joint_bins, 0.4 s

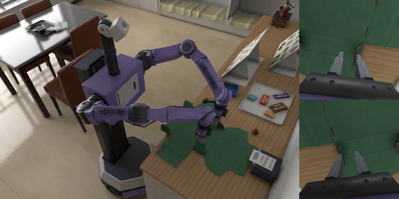R joints 110 -9 49 54 -22 -80 77, 578 50 84, 1 5 -100, 13 99 5, 33. L joints 116 27 44 76 -33 -77 46, 598 204 83, 0 -5 -100, 12 99 -5, 33. Torso joints 674. Base. Camera 796 -718 1174, -42 57 -71, 84 54 -6

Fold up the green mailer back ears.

113 118 122 116 122 138 124 26 116 124 129 129 114 143 131 28 129 128 128 128
